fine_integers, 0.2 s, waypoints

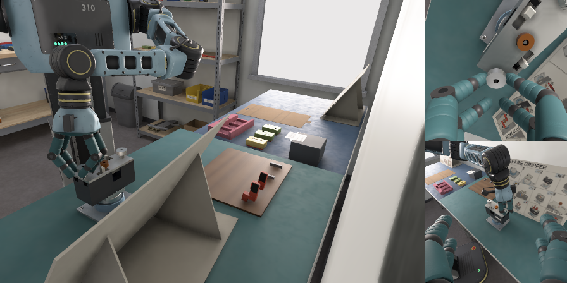R 325 -302 351, 30 83 -48, 93 -37 -6, 112, tips 19 -66 131, 19 66 131, -19 66 131, -19 -66 131. L 455 -97 142, 16 -12 -98, 49 87 -2, 20, tips 19 18 131, 19 -18 131, -19 -12 129, -19 11 129. Base. Camera 1032 -160 460, -74 52 -42, 56 83 4
32534,-30203,35148,-19029,-12421,-10796,11170,1858,-6585,13116,1857,6569,13121,-1857,6569,13121,-1857,-6569,13122,45454,-9687,14208,7378,28563,-1059,1986,1906,1788,13121,1857,-1818,13115,-1857,-1249,12878,-1857,1148,12895,0,0,0

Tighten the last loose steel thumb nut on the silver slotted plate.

32513,-30242,35143,-19032,-12434,-10806,11170,1858,-6583,13117,1857,6567,13123,-1857,6567,13123,-1857,-6567,13123,44920,-10314,14243,13782,26312,-1680,486,1896,750,12747,1857,-323,12574,-1857,-522,12616,-1857,488,12591,-1,-1,0
